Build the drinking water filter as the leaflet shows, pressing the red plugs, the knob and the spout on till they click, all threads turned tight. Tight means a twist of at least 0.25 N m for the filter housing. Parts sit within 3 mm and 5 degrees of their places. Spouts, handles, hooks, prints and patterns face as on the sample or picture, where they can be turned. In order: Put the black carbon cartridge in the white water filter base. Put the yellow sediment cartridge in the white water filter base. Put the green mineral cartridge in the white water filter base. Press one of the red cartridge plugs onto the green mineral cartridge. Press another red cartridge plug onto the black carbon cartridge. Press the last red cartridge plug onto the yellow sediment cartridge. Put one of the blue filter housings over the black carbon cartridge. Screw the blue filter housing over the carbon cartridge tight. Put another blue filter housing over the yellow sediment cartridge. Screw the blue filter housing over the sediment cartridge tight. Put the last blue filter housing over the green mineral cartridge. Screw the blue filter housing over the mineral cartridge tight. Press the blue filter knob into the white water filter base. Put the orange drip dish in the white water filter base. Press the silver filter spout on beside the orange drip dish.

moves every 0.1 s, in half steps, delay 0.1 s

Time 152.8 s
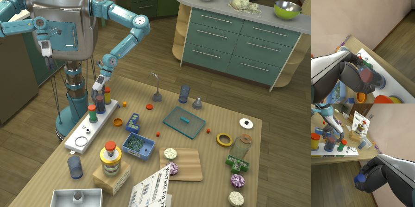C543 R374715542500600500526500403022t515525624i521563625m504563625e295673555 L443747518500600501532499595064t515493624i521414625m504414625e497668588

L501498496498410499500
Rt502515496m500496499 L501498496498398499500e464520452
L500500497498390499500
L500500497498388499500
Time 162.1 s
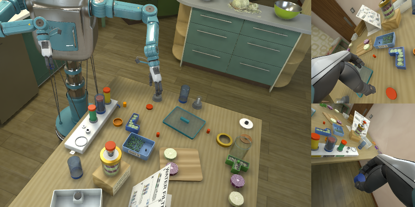C543 R374715542500600500526500403022t515525624i521563625m504562625e295673555 L527736533499600500450499586072t515497624i521409625m504410626e508664623

L595502551498466499500e498502522
Rt500515496 L592502554498466499500e498504519
L593502557500464500500e499502514
L591502556501464498500e498500506
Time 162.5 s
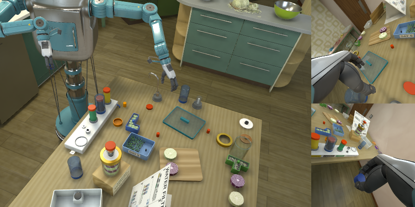C543 R374715542500600500526500403022t515525624i521563625m504562625e295674555 L547737544500600500429500571072t515497624i521409625m504410626e508664627

L584504552501464498500e498500499
L576506549501464498500e498502493
L568510543500466500500
L560514537498470499500
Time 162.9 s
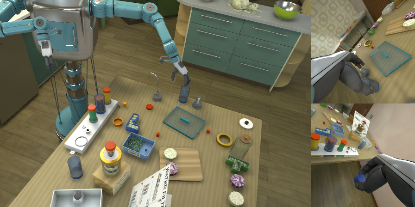C543 R374715542500600500526500403022t514525624i521563625m504562625e295673555 L564737555500600501413499549072t515497624i521409625m504410626e508665626

L549526531500476497500
L540532526501482498500
L525522514500490500500
L509508505
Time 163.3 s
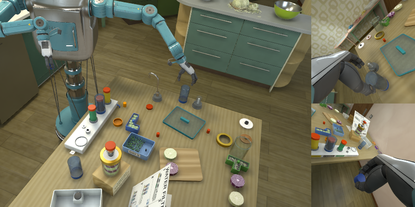C543 R374715542500600500526500403022t514525624i521563625m504562625e295673555 L574742561500600500406500535072t515497624i521409625m504410626e508666622

hold
hold
hold
L502520501t500501500i500499500m500499500
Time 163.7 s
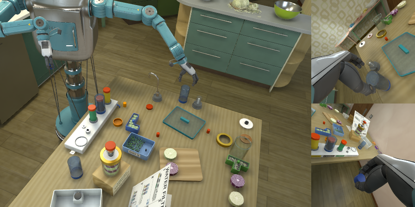C543 R374715542500600500526500403022t514525624i521563625m504562625e295673555 L575743561500600500406500534072t515497624i521409625m504410626e508666621

L502540504
L500548503501500498500
L500544500
L500536500
